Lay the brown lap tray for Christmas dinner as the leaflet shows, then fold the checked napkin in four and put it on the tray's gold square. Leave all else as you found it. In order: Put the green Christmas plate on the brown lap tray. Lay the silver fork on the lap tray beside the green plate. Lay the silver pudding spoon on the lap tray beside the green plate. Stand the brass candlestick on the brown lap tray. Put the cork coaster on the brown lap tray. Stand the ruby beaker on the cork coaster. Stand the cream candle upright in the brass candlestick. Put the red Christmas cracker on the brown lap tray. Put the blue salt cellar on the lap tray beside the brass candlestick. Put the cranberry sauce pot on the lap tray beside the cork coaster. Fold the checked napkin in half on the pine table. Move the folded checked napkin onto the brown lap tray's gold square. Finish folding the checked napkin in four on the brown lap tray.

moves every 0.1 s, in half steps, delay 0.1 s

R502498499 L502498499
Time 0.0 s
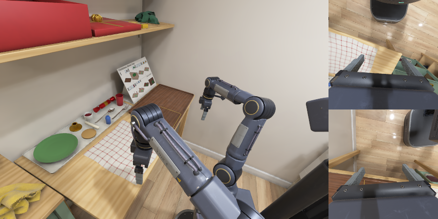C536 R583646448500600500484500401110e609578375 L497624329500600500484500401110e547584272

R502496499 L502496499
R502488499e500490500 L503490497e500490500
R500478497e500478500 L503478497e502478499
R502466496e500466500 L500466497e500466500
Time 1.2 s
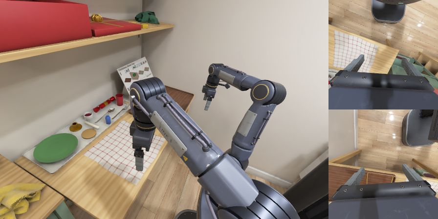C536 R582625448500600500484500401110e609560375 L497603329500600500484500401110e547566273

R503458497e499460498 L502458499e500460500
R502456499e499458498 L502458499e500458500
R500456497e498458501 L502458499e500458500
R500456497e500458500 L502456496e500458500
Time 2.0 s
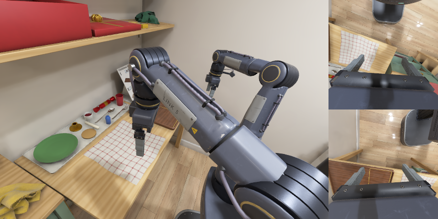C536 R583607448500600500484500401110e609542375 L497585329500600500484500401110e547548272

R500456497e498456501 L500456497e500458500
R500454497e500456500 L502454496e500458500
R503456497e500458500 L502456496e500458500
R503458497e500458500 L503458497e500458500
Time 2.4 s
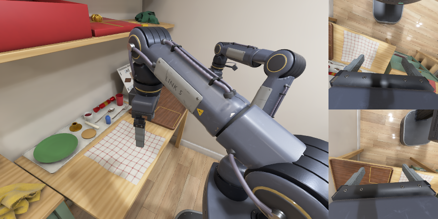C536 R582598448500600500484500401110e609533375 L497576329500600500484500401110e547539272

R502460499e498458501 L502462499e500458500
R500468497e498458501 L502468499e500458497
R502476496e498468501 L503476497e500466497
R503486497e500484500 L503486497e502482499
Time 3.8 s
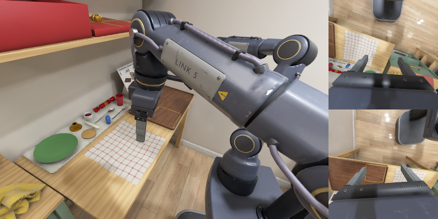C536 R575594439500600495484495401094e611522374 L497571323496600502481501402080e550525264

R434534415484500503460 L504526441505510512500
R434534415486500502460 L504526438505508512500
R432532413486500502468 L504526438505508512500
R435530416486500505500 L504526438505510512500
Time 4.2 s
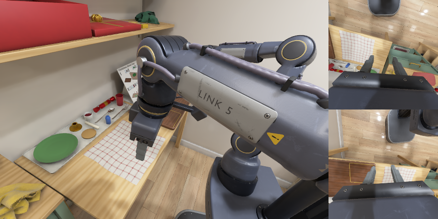C536 R560602421498599484484484403037e612522374 L498577311488599507474503403047e558522249

R435532416486500505500 L506526439506510510500
R434534415484500503500 L506526437506508510500
R434532415486500502500 L504526438505508512500
R434532415487500503500 L504526438505508512500
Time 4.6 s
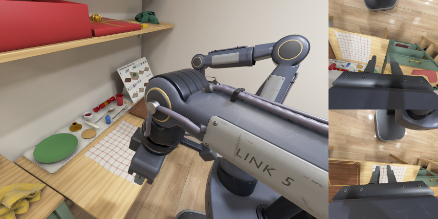C536 R545609403496596474484473405019e608522378 L498583298481597512467505406040e566521237

R435532416486500505500 L506526439505508512500
R435532416486500505500 L505526442505508512500
R434534415484500503500 L506526439505510512500
R433532417484500503500 L506526439505510512500
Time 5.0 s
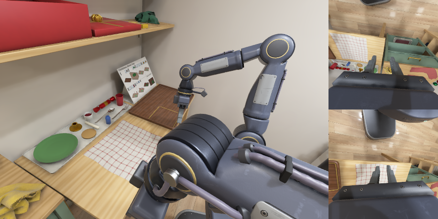C536 R531616385494593464485463408019e599524383 L499589285473595517461506408040e575523227

R433532417487502503500 L506526439506508510500
R433532417487500503500 L506526439506508510500
R433532417486500505500 L506526439505508512500
R433530420486500505500 L505526442505508512500
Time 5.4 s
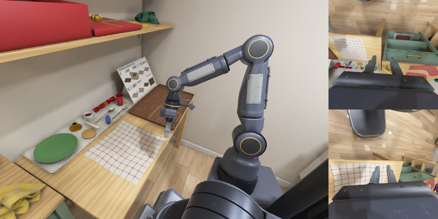C536 R516624367493589454485454413019e584527388 L500595272466591524454506411040e585525219

R432532416486500505500 L507528441505510512500
R432532416486502505500 L506526439505510512500
R433530420486502505500 L505524442505508512500
R433532420486500505500 L507526441505508512500
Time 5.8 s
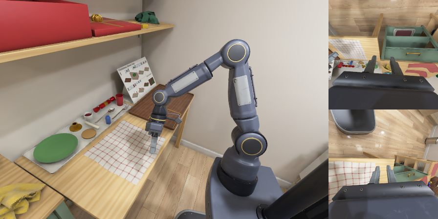C536 R501631349491583445486444418019e567533390 L500601260461587530448505415040e593528215

R433532420487500503500 L507526441505508512500e523518477
R432532419487500503500e422554496 L505526442505508512500e520520474
R432530419486500505500e425560493 L505526442504510510500
R433530420486502505500 L505526442504510510500
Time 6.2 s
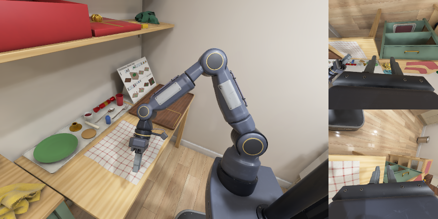C536 R487638331490577437487436424019e549543389 L501607247455582536442504418040e599532210

R433530420486502505500 L507524441505508512500
R433532420484500503500 L507524441505508512500
R432532422486500505500 L505524442505508512500
R433532423487500503500 L507524447504508510500
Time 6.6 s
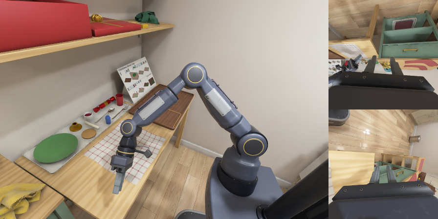C536 R472645313489569429488428432019e534557384 L502613234451576542437502423040e603538204

R437528425487500503500 L506520452502508509500
R455518449490502504500 L505512469502504506500
R480508480 L504506489
hold
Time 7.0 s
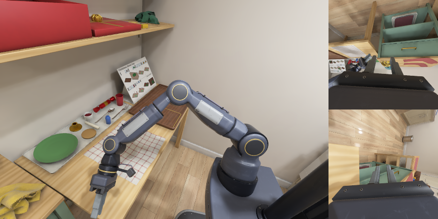C536 R459652298488562423489422438019e523571376 L502618224449572547433500426040e605546196

L503498503
hold
hold
L503496503
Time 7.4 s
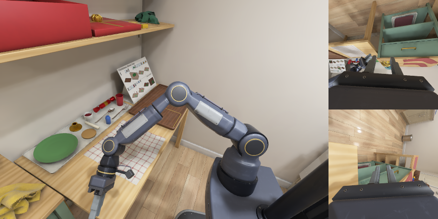C536 R459652298487562423490422439019e523572376 L502618224449572547433500426040e605546196

R503496503
L505496503
R503498503
hold
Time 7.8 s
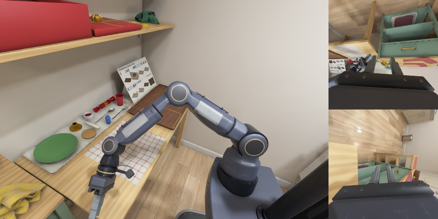C536 R459652298487562423490422439019e523571376 L503618224449572547433500426040e606546196

hold
B501500500
B505497498
R501498502 B513492494
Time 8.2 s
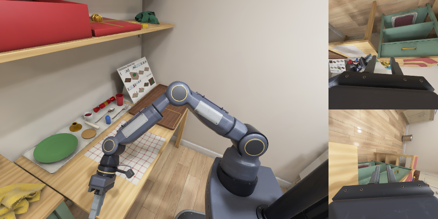C536 R459652298487562423490422439019e523571376 L503617224449572547433500426040e606546196

B522486490
B531480487
B538475484
B545471481
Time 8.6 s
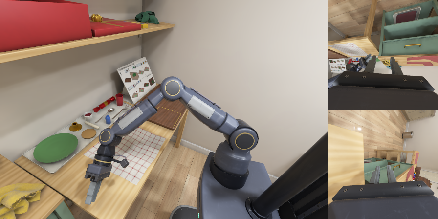C536 R450652311484562423488422439019e517571385 L491617236450572549431500428040e595546203

B549469478
B553465476
B555464475
B557463475
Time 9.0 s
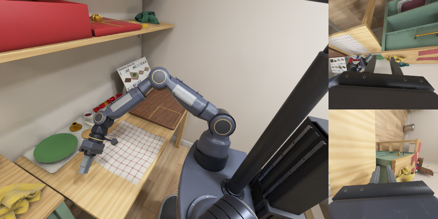C536 R431652339479562424484422440019e505571408 L468618261453572552426500433040e571546221

L503498500 B557463475
B557463476
B552466477
B547470479
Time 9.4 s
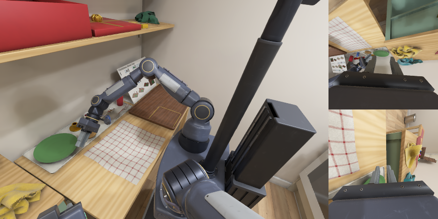C536 R413652372474562426479422442019e491571435 L444618292458572555421500438040e543546243

B543473481
B536477484
B528481487
B521487491
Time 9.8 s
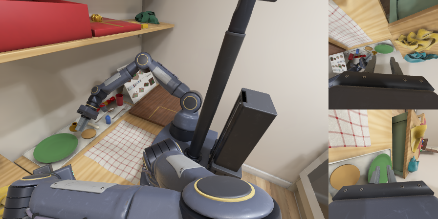C536 R402652396470562428476422443019e483571456 L428618314461572557418500443040e524546262

B512493495
hold
hold
hold
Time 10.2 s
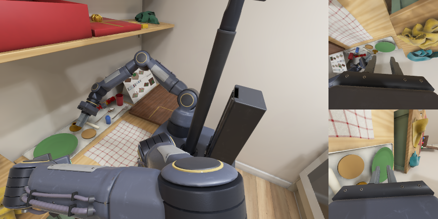C536 R400652402469562428475422443019e481571463 L425617320461572558417500444040e518546268

hold
hold
hold
hold
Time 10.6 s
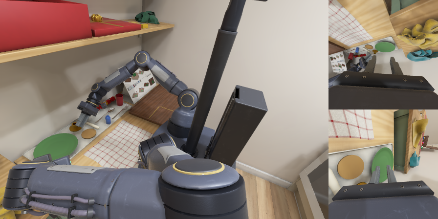C536 R400652402469562428475422443019e481571463 L425618320461572558417500444040e518546268

R479514518
R454532535500502500500
R448538540
R455530534498502501500
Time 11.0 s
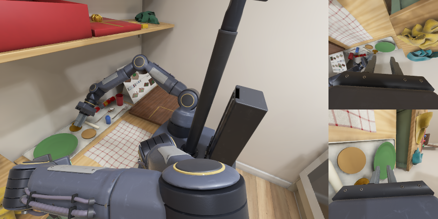C536 R393656407468562428475422443019e478577462 L425618320461572558417500444040e518546268

R473516521
hold
R501498502
hold
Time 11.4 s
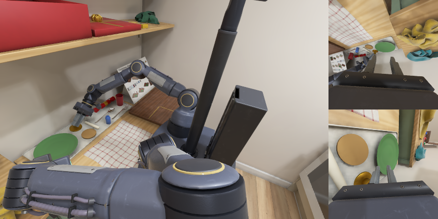C536 R388659410468562428475421444019e475584461 L425617320461572558417500444040e518546268

R502502499
R499516493
R497532487
R497540484
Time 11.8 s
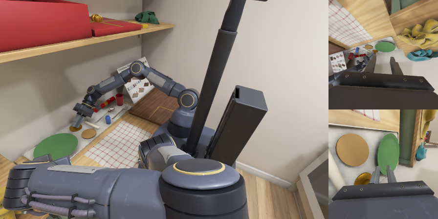C536 R388662409468562428475421444019e474585460 L425618320461572558417500444040e518546268

R497540484
R496530483
R493520480
R493516480
